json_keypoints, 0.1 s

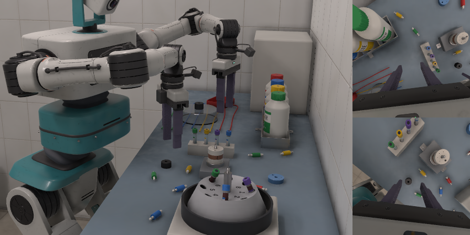R 298 83 91, -1 1 -100, 81 -59 -1, 64. L 358 335 142, 0 0 -100, 0 -100 0, 64. Base. Camera 960 -1063 589, -47 83 -31, 87 49 1
{"right": {"points": [298.6, 82.5, 211.0, 264.0, 107.9, 91.3, 331.9, 58.3, 90.7]}, "left": {"points": [358.1, 335.2, 261.7, 358.4, 293.4, 141.6, 358.3, 377.4, 141.7]}, "base": [0.0, 0.0, 0.000]}

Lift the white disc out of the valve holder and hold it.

{"right": {"points": [339.2, 95.1, 234.1, 306.2, 120.8, 114.0, 372.3, 68.9, 114.2]}, "left": {"points": [358.3, 335.7, 261.4, 358.4, 293.7, 141.4, 358.2, 377.6, 141.4]}, "base": [-0.1, 0.0, 0.000]}
